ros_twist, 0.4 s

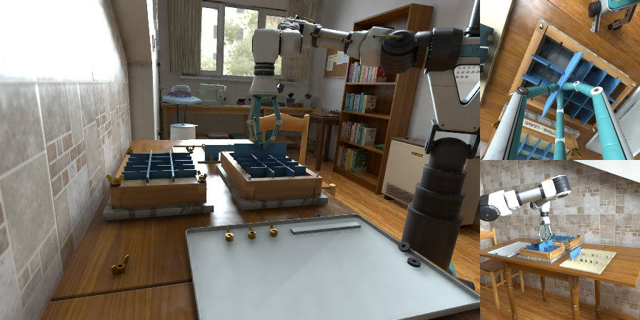R 380 -527 117, 2 4 -100, 71 70 4, 6, tips 0 -7 200, 9 6 201, -9 6 201. Base. Camera 1143 -177 288, -85 -47 -26, -49 87 5

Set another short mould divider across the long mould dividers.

twist: {linear: {x: 0.000, y: 0.002, z: -0.019}, angular: {x: 0.00, y: 0.00, z: 0.00}}
gripper: {position: 0.000}
thumb: {thumb_x: 0.000, thumb_y: 0.000, thumb_z: 0.000}
index: {index_x: 0.000, index_y: 0.000, index_z: 0.000}
middle: {middle_x: 0.000, middle_y: 0.000, middle_z: 0.000}
cmd_vel: {linear: {x: 0.000, y: 0.000}, angular: {z: 0.000}}
